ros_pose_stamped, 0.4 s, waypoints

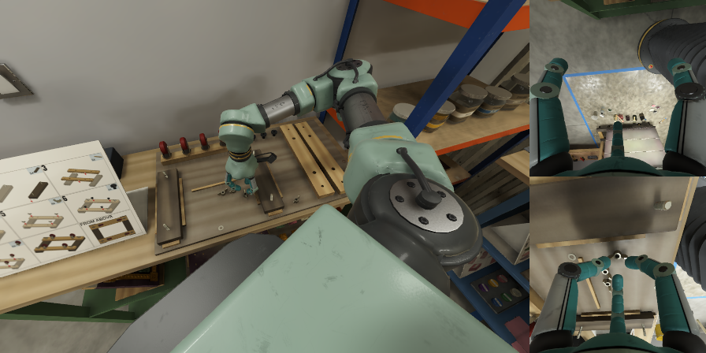R 396 -251 71, 1 0 -100, -50 87 0, 25, tips 0 -21 147, 18 10 146, -18 10 146. L 347 396 282, 0 0 -100, 0 -100 0, 142, tips 0 82 147, 71 -41 147, -71 -41 147. Base. Head -42 52. Camera 80 -50 598, 45 -42 -79, -68 -74 0
right_pose: {position: {x: 0.3957, y: -0.2512, z: 0.0713}, orientation: {x: -0.259, y: 0.966, z: -0.001, w: 0.003}}
right_gripper: {position: 0.0254}
right_thumb: {thumb_x: 0.0000, thumb_y: -0.0207, thumb_z: 0.1465}
right_index: {index_x: 0.0180, index_y: 0.0105, index_z: 0.1463}
right_middle: {middle_x: -0.0179, middle_y: 0.0103, middle_z: 0.1465}
left_pose: {position: {x: 0.3469, y: 0.3958, z: 0.2816}, orientation: {x: 1.000, y: 0.000, z: -0.001, w: 0.001}}
left_gripper: {position: 0.1421}
left_thumb: {thumb_x: 0.0000, thumb_y: 0.0820, thumb_z: 0.1466}
left_index: {index_x: 0.0711, index_y: -0.0411, index_z: 0.1465}
left_middle: {middle_x: -0.0711, middle_y: -0.0410, middle_z: 0.1465}
base: {forward: 0.0000, left: 0.0000, turn_left: 0.000}
head: {pan: -0.741, tilt: 0.908}

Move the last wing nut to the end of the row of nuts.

right_pose: {position: {x: 0.3969, y: -0.2509, z: 0.0458}, orientation: {x: -0.284, y: 0.959, z: -0.001, w: 0.002}}
right_gripper: {position: 0.0258}
right_thumb: {thumb_x: 0.0000, thumb_y: -0.0201, thumb_z: 0.1458}
right_index: {index_x: 0.0186, index_y: 0.0106, index_z: 0.1465}
right_middle: {middle_x: -0.0182, middle_y: 0.0101, middle_z: 0.1467}
left_pose: {position: {x: 0.3470, y: 0.3959, z: 0.2815}, orientation: {x: 1.000, y: 0.000, z: -0.001, w: 0.001}}
base: {forward: 0.0001, left: 0.0002, turn_left: 0.000}
